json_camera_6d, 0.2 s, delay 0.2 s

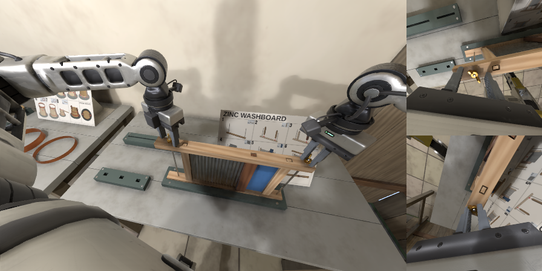R 294 65 374, 0 71 70, -45 -62 64, 15. L -109 8 431, 0 71 70, 80 42 -43, 49. Base. Head 24 45. Camera 583, 0 -71 -70
{"right": {"position": [0.294, 0.065, 0.374], "rotation": [-0.891, 0.320, -0.323, -0.455, -0.623, 0.636], "gripper": 0.015}, "left": {"position": [-0.109, 0.008, 0.431], "rotation": [0.599, -0.562, 0.570, 0.800, 0.422, -0.425], "gripper": 0.049}, "base": [0.000, 0.000, 0.000], "head": [0.419, 0.778]}

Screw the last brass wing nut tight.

{"right": {"position": [0.294, 0.065, 0.374], "rotation": [-0.892, 0.319, -0.322, -0.453, -0.625, 0.636], "gripper": 0.000}, "left": {"position": [-0.109, 0.008, 0.431], "rotation": [0.090, -0.700, 0.708, 0.996, 0.059, -0.069], "gripper": 0.009}, "base": [0.000, 0.000, 0.000], "head": [0.418, 0.779]}
